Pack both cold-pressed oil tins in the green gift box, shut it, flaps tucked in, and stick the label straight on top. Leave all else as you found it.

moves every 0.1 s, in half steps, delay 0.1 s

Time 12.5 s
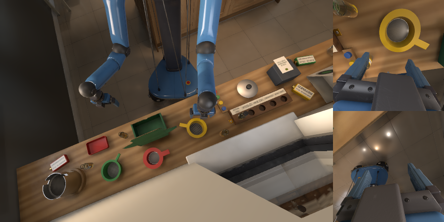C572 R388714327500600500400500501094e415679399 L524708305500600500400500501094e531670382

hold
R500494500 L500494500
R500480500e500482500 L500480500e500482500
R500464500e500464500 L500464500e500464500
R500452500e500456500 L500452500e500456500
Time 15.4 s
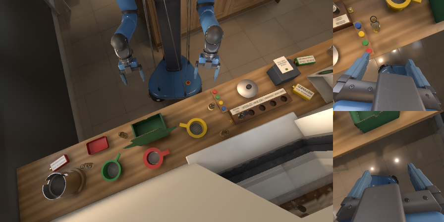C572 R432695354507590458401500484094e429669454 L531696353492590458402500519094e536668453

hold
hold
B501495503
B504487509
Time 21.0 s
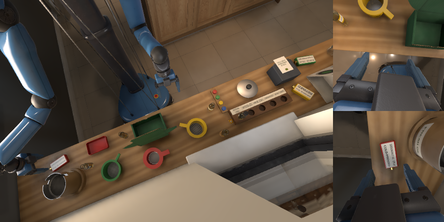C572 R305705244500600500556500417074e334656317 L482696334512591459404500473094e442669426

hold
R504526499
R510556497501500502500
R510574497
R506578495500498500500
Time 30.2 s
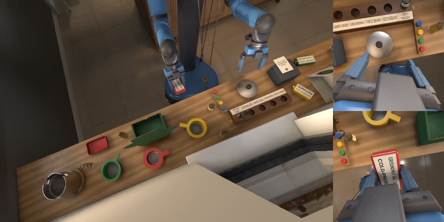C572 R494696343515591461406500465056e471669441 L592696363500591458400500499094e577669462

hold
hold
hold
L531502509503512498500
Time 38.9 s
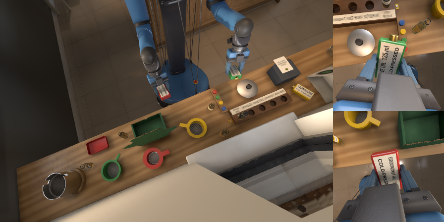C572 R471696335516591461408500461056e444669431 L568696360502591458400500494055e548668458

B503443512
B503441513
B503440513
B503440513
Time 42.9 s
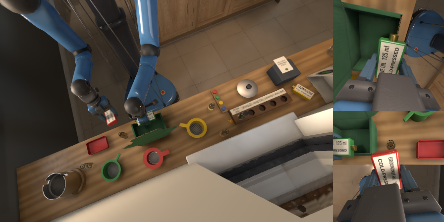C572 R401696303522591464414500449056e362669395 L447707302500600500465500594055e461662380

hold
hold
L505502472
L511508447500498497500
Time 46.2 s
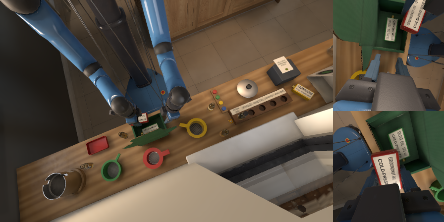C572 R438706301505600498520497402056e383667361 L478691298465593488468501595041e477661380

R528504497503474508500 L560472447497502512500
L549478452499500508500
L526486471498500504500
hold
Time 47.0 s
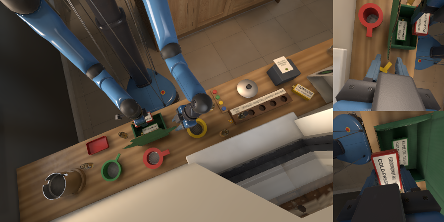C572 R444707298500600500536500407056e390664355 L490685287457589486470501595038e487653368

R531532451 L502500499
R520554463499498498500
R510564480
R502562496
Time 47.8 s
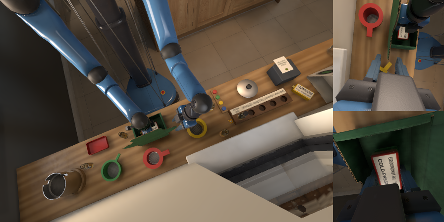C572 R449727290500600500537500407056e395660349 L490685287457589486470501595038e487653368

hold
hold
hold
hold
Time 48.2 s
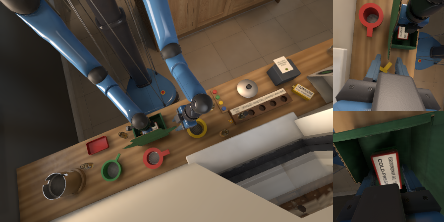C572 R449726290500600500536500407068e395660349 L490685287457589486470501595038e488653368

hold
R501468502
R501436502
R494418499500502497500
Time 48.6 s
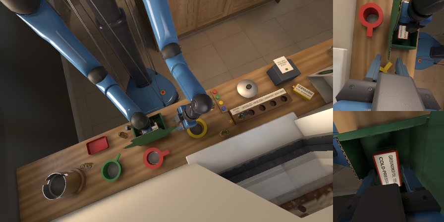C572 R449722290500600500536500407068e395661349 L490685287457589486470501595038e487653368

R485414496501500494493
R460424489505500486500
R437438481509500479486
R424448476512500472500
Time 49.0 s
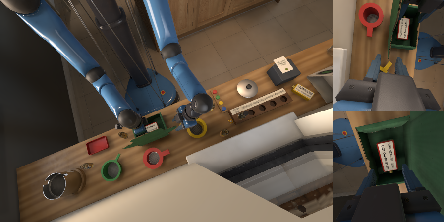C572 R443705289508600502536499407062e392662349 L490685287457589486470501595038e488653368

R420450474511502470492
R425450465508502470500
R436450452505502469494
R455456434504502475500
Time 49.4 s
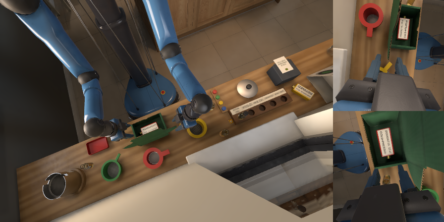C572 R425692280534594509534496406041e380663346 L490685287457589486470501595038e488653368

R473462418507502483497
R486468419509500489500
R494476430508498494500
R498486460
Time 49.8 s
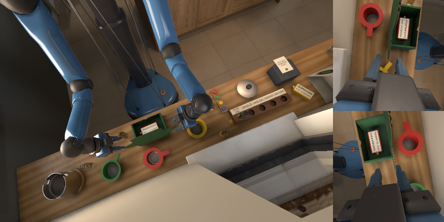C572 R421685263543589514534499406038e379655330 L490685287457589486470501595038e488653368

R499494488
hold
hold
hold
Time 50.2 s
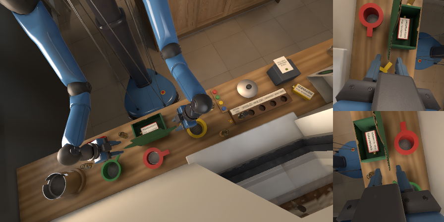C572 R421685262543589514534499406038e379654328 L490685287457589486470501595038e487653368

hold
R500502497
hold
hold
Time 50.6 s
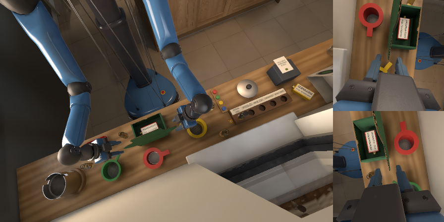C572 R421685261542589514534499406038e379654328 L490685287457589486470501595038e487653368

hold
R508516504 L492516499
R516532506500500497500 L482534496500498500500
R520542508 L476542495499496498500
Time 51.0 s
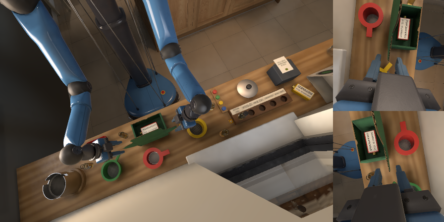C572 R423688262543589515534499406038e380654329 L488689287457589485469501595038e486653368

R520542508 L478542494
R520542510 L479540495500498500500
R517536507 L482536496500498500500
R511520505 L489522498499498498500
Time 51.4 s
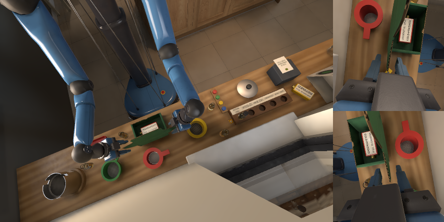C572 R427697264544589515534499406038e381656331 L484698285458589484467501595038e484655370

hold
hold
R498500501500500500462 L500498500500500500462
hold
hold
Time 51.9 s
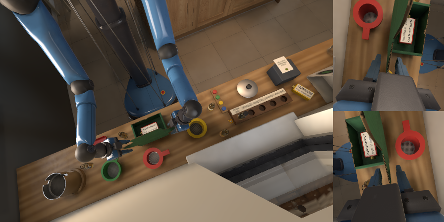C572 R428698264544589515534499406038e381656332 L483698285458589484467502594038e483655370

hold
hold
hold
hold
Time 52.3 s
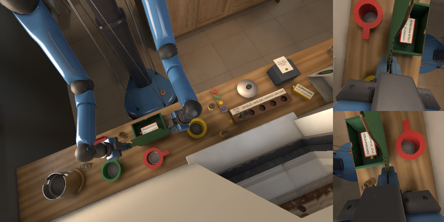C572 R428698264544589515534499406007e381656332 L483698285458589484467502594007e483655370

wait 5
R500498500
R500496500
hold
hold
hold
R498498504499510498500 L497500502498490501500
R497500507499522498500 L495500506498478501500
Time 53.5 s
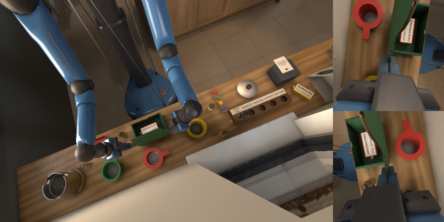C572 R428698264543589514534499406007e381656333 L483698285458589483466502594006e483656371

R497500512499534498500 L491498511498464501500
R499498516500544500500 L491500514498454501500
R501498519500554500500 L487500517500444503500
R502500520502562499500 L484500516500436503500
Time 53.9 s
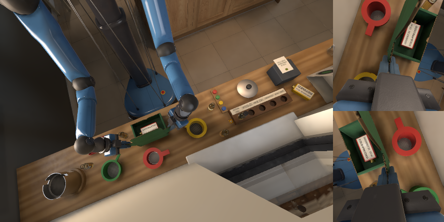C572 R427698266546589501506498400007e378662343 L482698287465589471440502580006e479662381

R504500522500566497500 L481500514497432502500
R505500524498566497500 L478500514496432501500
R508502524498566497500 L477502512496432501500
R511502522498566497500 L477502509494430502500
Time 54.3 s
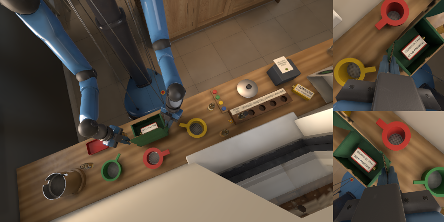C572 R428698270544588480463497407007e376667355 L478698290480588457411503546006e474666392

R514502519496566495500 L476502508492432503500
R514502519495562494500 L477504506491436501500
R513504518494556492500 L478504504488442501500
R512504516493550490500 L481506504487448502500
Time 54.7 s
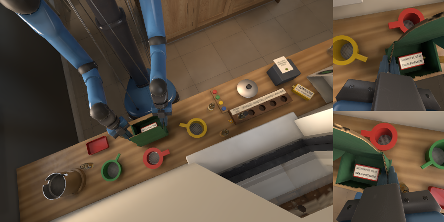C572 R430699275530585456419497441007e374669369 L473699292508585447401503490006e468669401

R509506516489540488500 L484508504483458500500
R506508515483530487500 L485510506479466498500
R502512516479518488500 L488512511475478496500
R499514516476508488500 L492514513473492493500
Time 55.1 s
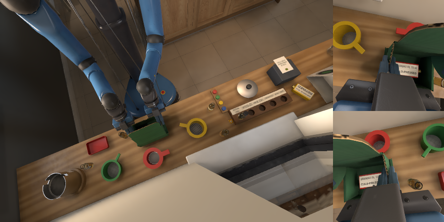C572 R432701278522576439406501466007e369670377 L470701293526576440408499460006e466670407

R494516516471504487500 L493518515470498489500
R494518516469502488500 L493520515469500488500
R495518514470500489500 L495518514469500488500
R495516511475498489500 L495518511473500490500
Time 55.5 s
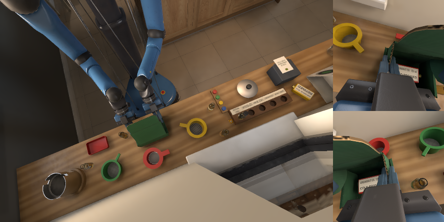C572 R431704281527558423405502468007e361670387 L468704296533558425409497458006e468670419

R497514507481498491500 L497514507480500492500
R499510506486500495500 L499510506486500495525
R500504503493500497500 L500506503493500497500
hold
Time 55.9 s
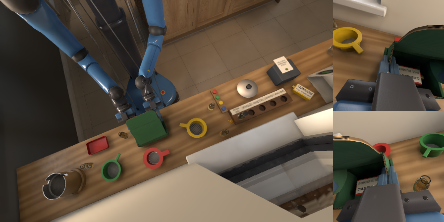C572 R431707283531545416406503467007e358669390 L468707297535545418409496459006e469670422

hold
hold
hold
hold
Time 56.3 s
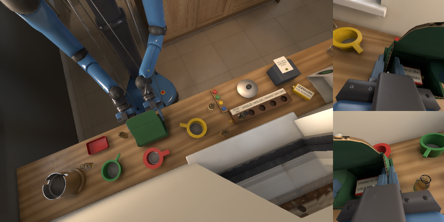C572 R431707283531545416406503467007e358669389 L468707297535545418409496459031e469670422

hold
L499496506
L492488523
L488478541501502502500
L488474548505502514500
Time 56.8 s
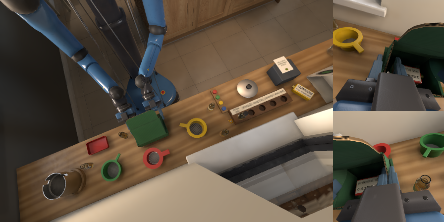C572 R430707283531545416406503467007e358669389 L467706299535545418409496459031e470670424

L490474541509502530500
L498480524517504547500
L503488508519504558503
L504490499520504562500
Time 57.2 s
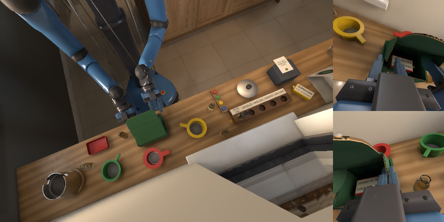C572 R430707283531545416406503467007e358669389 L465700308519560422412476460031e470669432

L503486498520506565500
L502484499521508566500
L502482499521506566500
L502482499521506566500
